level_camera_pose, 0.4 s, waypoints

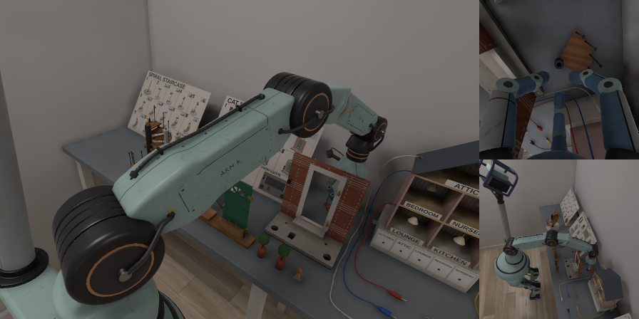R 383 521 669, 0 100 -1, 100 0 3, 33, tips 0 -24 147, 22 12 146, -21 12 146. Base. Camera 1418, 5 52 85, 100 -10 0
R596630417500600499600500503033t500500500i500500500m500500500 B500500500

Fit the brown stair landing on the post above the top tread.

R596649417501600500600499503033i501501500
